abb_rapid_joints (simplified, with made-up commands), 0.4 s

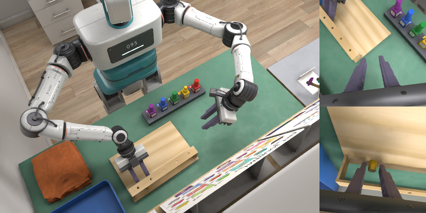R joints 98 45 -123 111 -144 53 -89, 579 -209 35, 67 2 -75, -4 100 0, 33. L joints 95 28 -82 65 -67 97 -78, 528 113 196, -20 -36 -91, -87 49 0, 33. Torso joints 384. Base. Camera 836 -251 1178, -42 22 -88, 51 86 -3
T_ROB_R: MoveAbsJ [97.6,45.1,-122.9,111.2,-143.9,52.6,-89.2], v10, fine, tool0;
T_ROB_R: g_MoveTo 33.4;
T_ROB_L: MoveAbsJ [94.6,27.8,-81.8,65.1,-66.8,96.7,-77.8], v10, fine, tool0;
T_ROB_L: g_MoveTo 32.7;
Set_torso [384.5];
Set_base [0.0,0.0,0.0];

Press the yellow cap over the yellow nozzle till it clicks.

T_ROB_R: MoveAbsJ [96.4,44.4,-122.9,109.8,-145.2,52.0,-88.7], v20, fine, tool0;
T_ROB_R: g_MoveTo 0.3;
Set_base [-0.2,0.0,0.0];
